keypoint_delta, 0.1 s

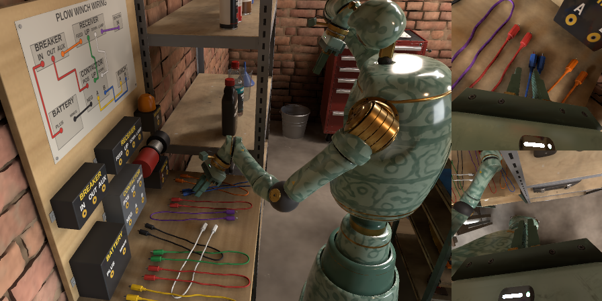R 310 376 1200, -34 94 2, 6 0 100, 6. L -107 776 1054, -62 76 -19, -30 0 95, 23. Base. Camera 794, 0 50 87, 100 0 0

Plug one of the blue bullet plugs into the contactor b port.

R500500500500500495500500504 L500501499495501517503501488 B500500500
